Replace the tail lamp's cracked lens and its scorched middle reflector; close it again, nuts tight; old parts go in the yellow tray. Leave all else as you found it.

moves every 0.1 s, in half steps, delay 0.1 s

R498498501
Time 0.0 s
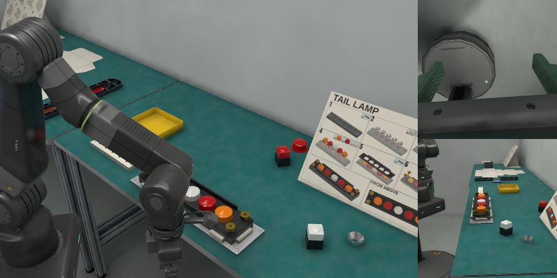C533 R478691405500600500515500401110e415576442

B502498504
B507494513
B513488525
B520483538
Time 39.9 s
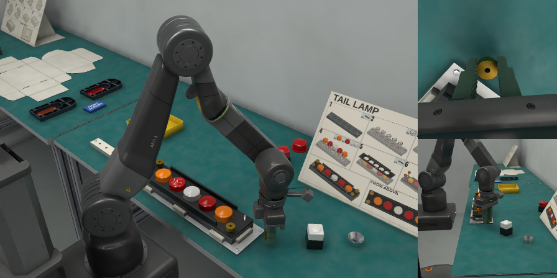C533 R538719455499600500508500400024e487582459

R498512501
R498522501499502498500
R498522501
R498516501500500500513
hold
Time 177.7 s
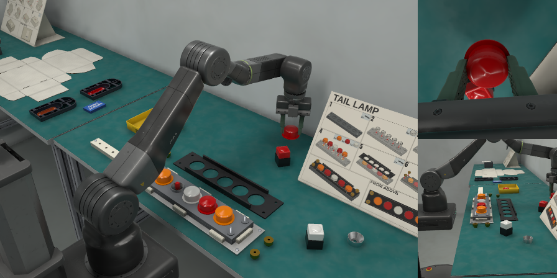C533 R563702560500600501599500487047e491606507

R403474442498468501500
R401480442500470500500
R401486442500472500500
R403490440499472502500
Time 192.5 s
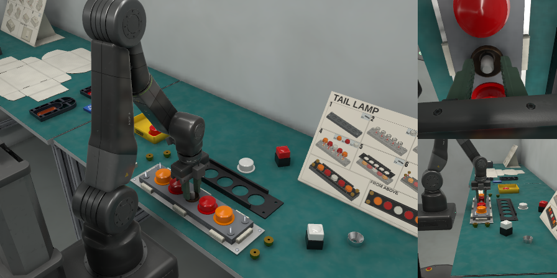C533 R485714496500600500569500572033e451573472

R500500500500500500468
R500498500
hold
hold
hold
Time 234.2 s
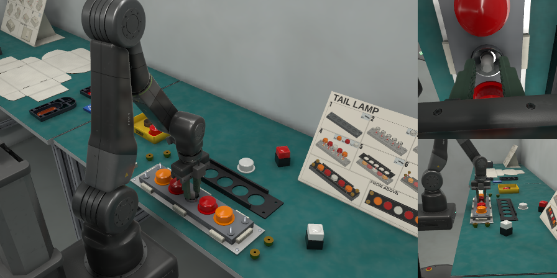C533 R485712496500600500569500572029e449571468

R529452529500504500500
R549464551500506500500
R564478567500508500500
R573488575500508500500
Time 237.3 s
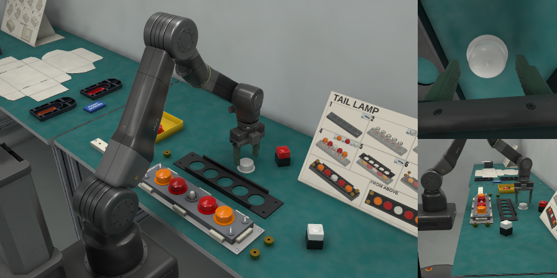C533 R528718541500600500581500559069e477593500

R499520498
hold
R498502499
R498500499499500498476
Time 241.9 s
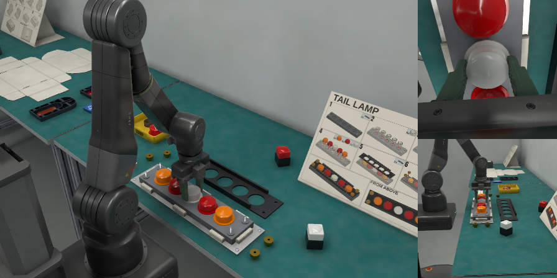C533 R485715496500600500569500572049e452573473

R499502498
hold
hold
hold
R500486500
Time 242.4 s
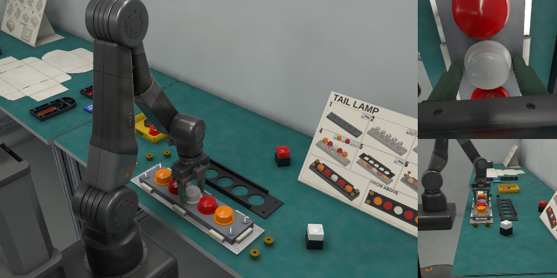C533 R485715496500600500569500572063e452573473

R500474500
R498466499
R501464502500500500540
R517460518500500500540
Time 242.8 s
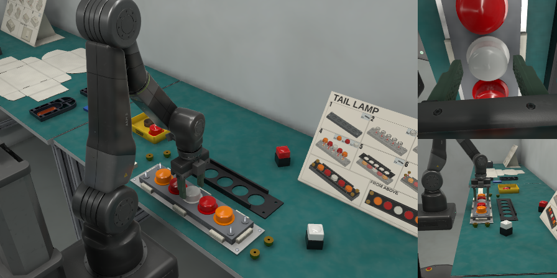C533 R485710496500600500569500572063e449572468

R537460537500500500540
R555472557500500500540
R567488569500500500520
R572502574
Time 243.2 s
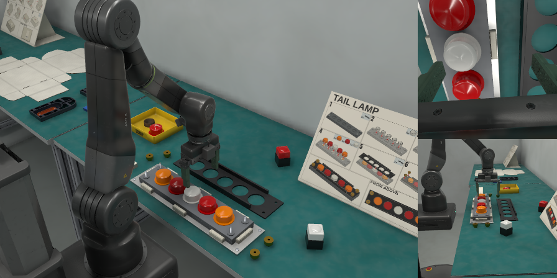C533 R494703506500600500569500572110e449571467

R569512570
R558528559
R544542546
R526542528
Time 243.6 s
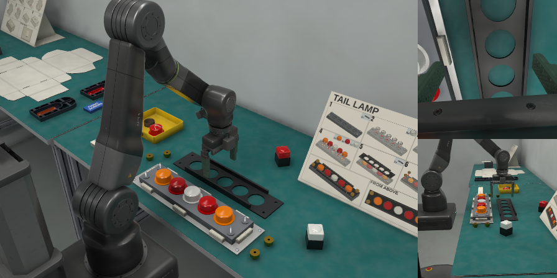C533 R507707520499600500569501572110e460577480

R511534511
R502520499
R499508498
hold
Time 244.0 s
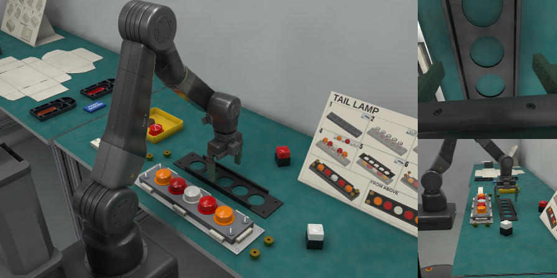C533 R510714522500600500569500572110e465581487

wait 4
R497498497
hold
hold
hold
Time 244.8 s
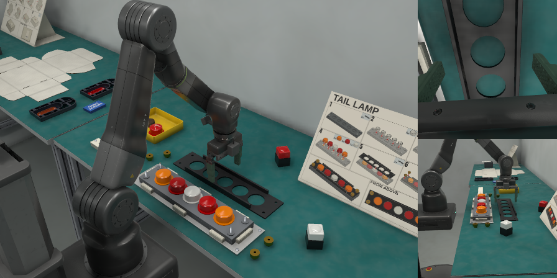C533 R510714522500600500569500572110e465581487

R499514498
R498530501
R498538501
R500534500
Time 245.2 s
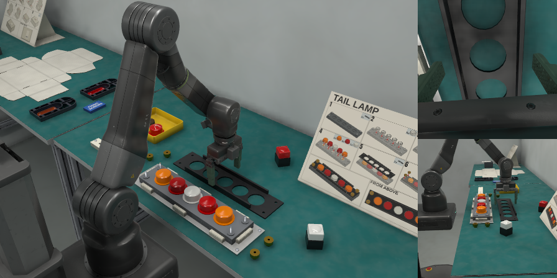C533 R510718522500600500569500572110e467583490

R499528498
R499518498
R498510499
hold
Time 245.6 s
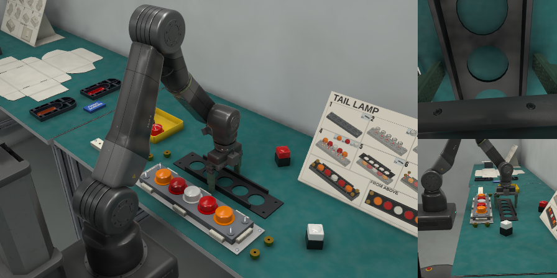C533 R510724522500600500569500572110e470586494

hold
R499498498500500500460
R499498498500500500460
R500498500500500500460
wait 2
R499498498500500500460
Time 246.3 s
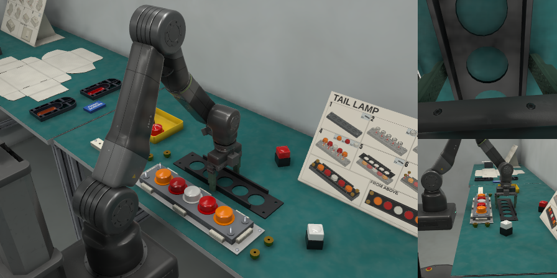C533 R510724522500600500569500572092e470586494

R499498498500500500490
R499498498500500500490
R499498498500500500490
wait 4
R498494499
R498486499
R497462497
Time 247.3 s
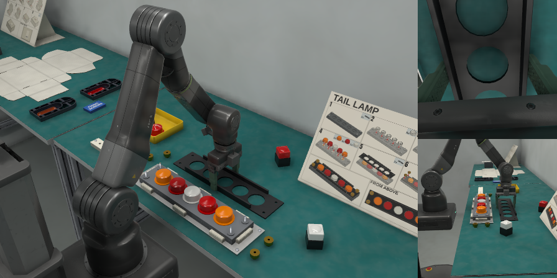C533 R510724522499600500569501572092e470586494

R494436493
R486416485
R474412474
R459424455
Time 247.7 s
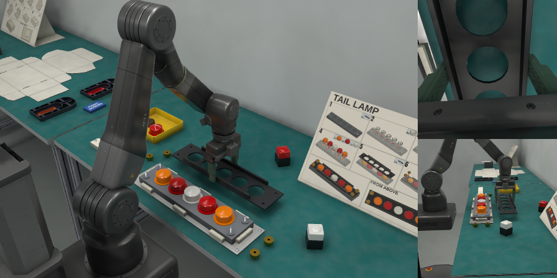C533 R508712521500600500569500572092e464580485

R444446441
R433470431500500500500
R430492428
R435506431
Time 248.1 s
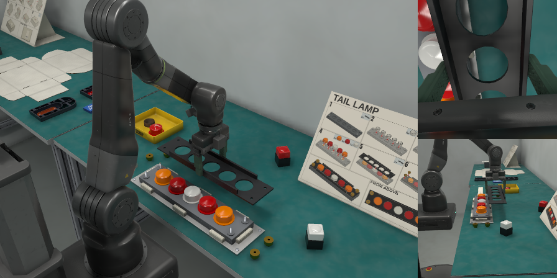C533 R497700509500600500569500572092e451572469

R444516441
R462522461
R480522479
R492516492
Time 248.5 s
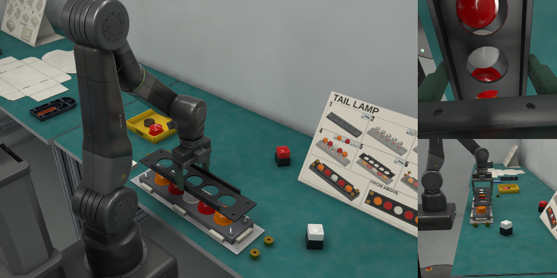C533 R486703497500600500569500572092e444570460

R498508499
hold
hold
hold
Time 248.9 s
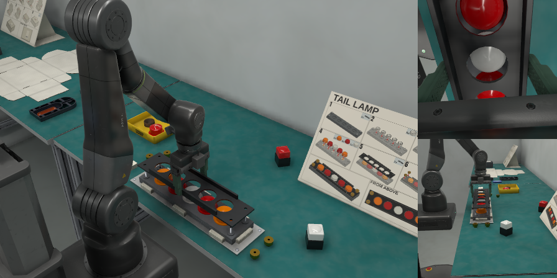C533 R485705496500600500569500572092e445570462

R500502500
R500506500
R498510501
R498512501
R499518498
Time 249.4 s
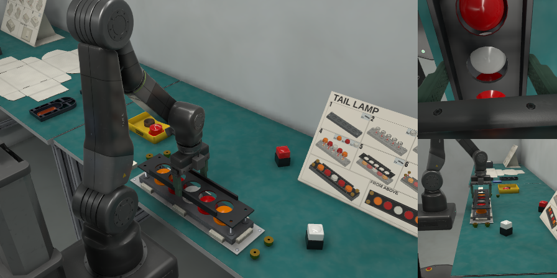C533 R485707496500600500569500572092e446570463

R499522498
R500524500
R500522500
R499522498
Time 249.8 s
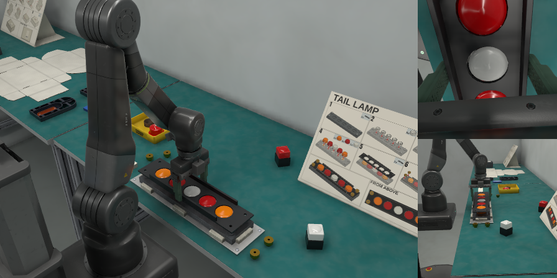C533 R485711496500600500569500572092e449572469

R499520498
R500512500
hold
hold
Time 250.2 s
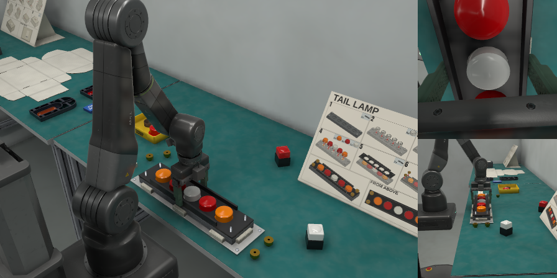C533 R485715496500600500569500572092e452573473

R499502498500500500514
hold
hold
hold
hold
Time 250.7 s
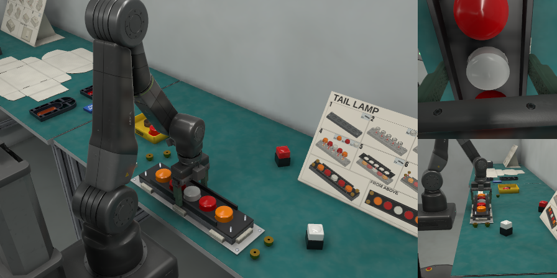C533 R485716496500600500569500572104e452573473

hold
R500496500
R500486500
R500474500
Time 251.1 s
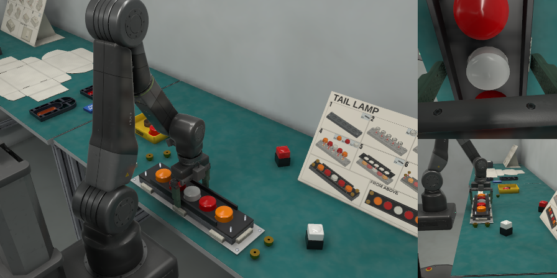C533 R485715496500600500569500572106e452573473

R499464498
R503460495500500500460
R524458481500492500460
R550460462500484500460
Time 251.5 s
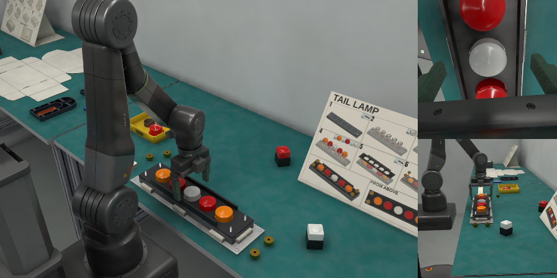C533 R487706495500600500568500574106e447570463

R571470443500480500500
R586482435499480498460
R591492430499480498469
R593496429498480499500
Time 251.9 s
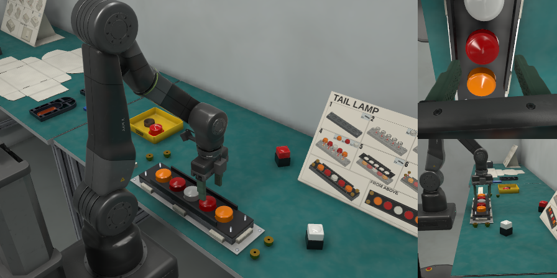C533 R501702483500600501558500582066e449570459

R593500429498480499500
R593506429499480498500
R591514430499478498500
R587522433498478499500
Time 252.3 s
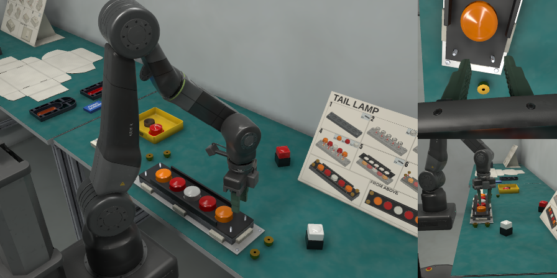C533 R523703466500600501543499590041e464573458

R579536439498478499500
R565548449499478498500
R541548468499484498500
R517540485498490499500
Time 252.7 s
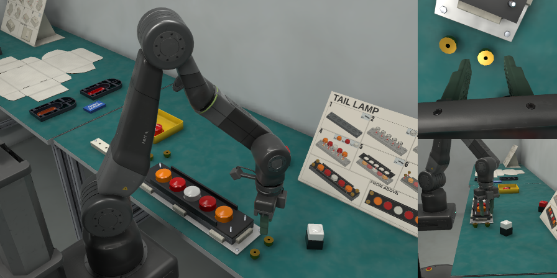C533 R537712456500600501529500596041e481579458

R503526497498494499500
R498512501
hold
hold
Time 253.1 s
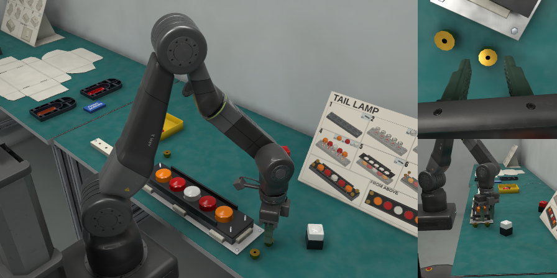C533 R538715455500600500527500596041e484581458

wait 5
R499522502
R497542503
R499540502
R498524501
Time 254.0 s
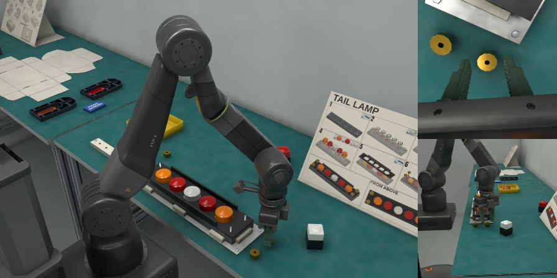C533 R538720456500600500527500596041e488583460

R498510499
R498502499
hold
R498500501500500500460
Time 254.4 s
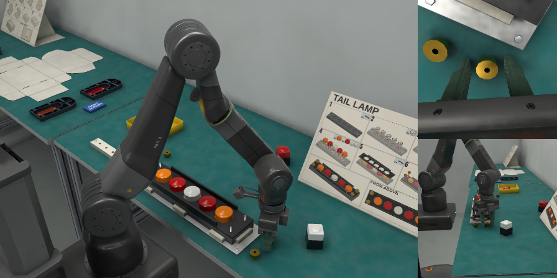C533 R538723455500600500527500596041e491585460

hold
R498498501
hold
hold
hold
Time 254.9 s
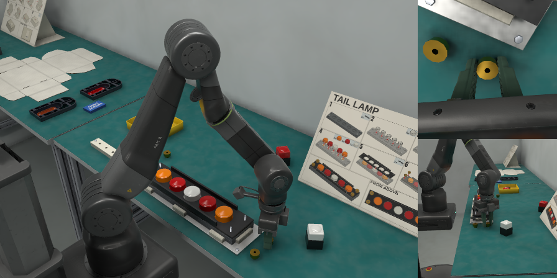C533 R537723456500600500527500596025e491585460

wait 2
R498494501
R498488501
R498464501500492500500
R497438503500482500500
R489418507500472500500
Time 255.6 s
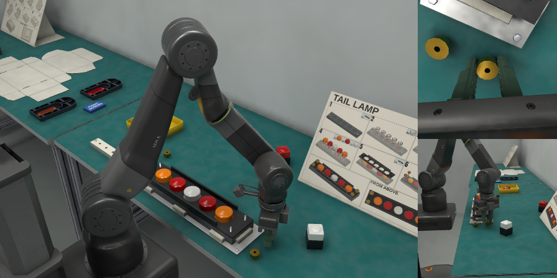C533 R538720456500600500525500597025e488583460

R481410515500468500500
R467416530500464500500
R454436544500462500500
R446468552501466502500
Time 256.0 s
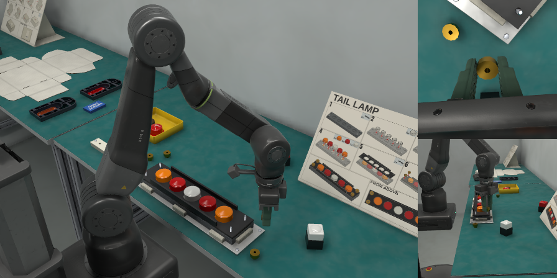C533 R534702459500600500502500600025e471575457

R446496552501472502500
R461514540502480499500
R477520521502486499500
R490516509
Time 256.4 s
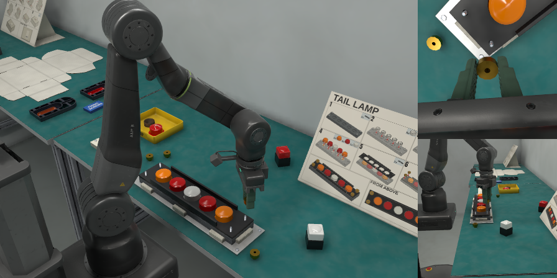C533 R524699469500600500480501598025e462572458

R497508503
R498502501500500500500
hold
hold
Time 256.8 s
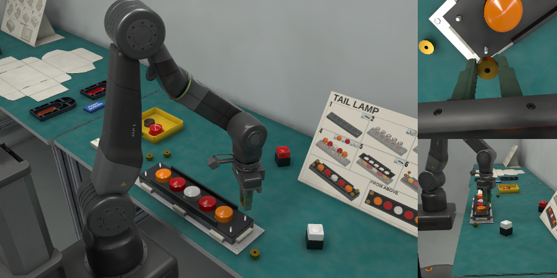C533 R522702471500600500477500597025e463573459

R499524498
R501546498
R499542498
R499522498
R498512499
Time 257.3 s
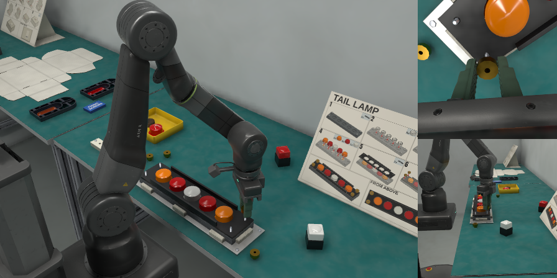C533 R523709470500600500477500597025e469575462

R498512501
hold
hold
hold
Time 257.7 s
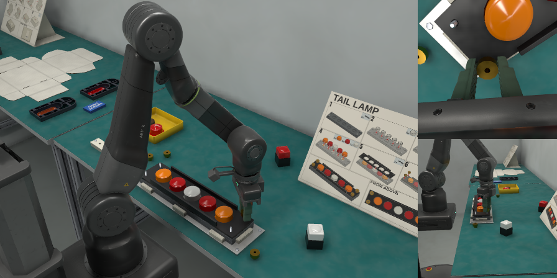C533 R523711470500600500477500597025e471576463

R499506498
R499512498500508500500
R498510501500546500500
R498504501500588500500
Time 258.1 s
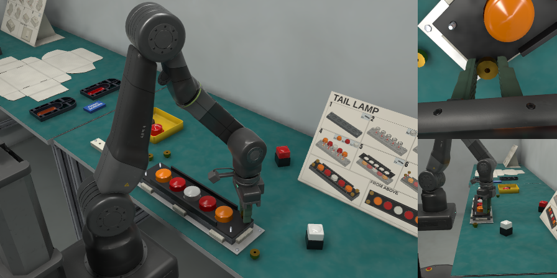C533 R523713470500600500483500599025e472576464

R498504501500608500500
R498502501500612500500
R498502501500614500500
R498504501500614500500
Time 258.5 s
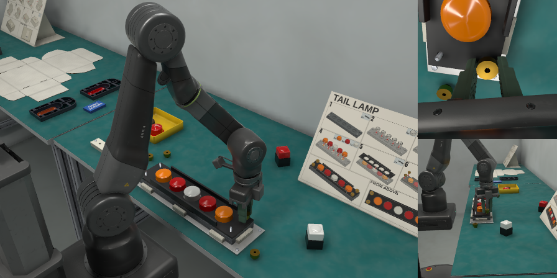C533 R523713470500600500558500582025e472576464

R498504501500614500500
R498504501500614500500
R498504501500612500500
R498502501500612500500
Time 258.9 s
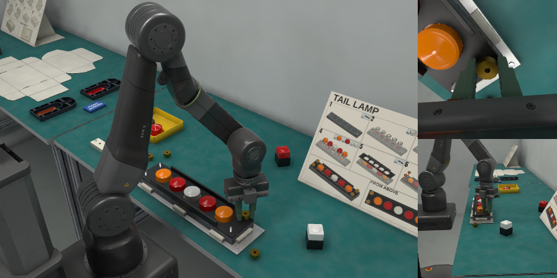C533 R523713470500600500599500512025e472576464

R498502501500614500500
R498504501500614500500
R498504501500614500500
R496504501502614499500
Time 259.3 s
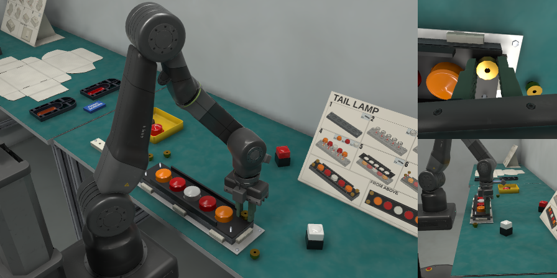C533 R523713470500600500576500435025e473576464

R498504501502614499500
R498502501501614502500
R498502501501612502500
R498504501500612500500
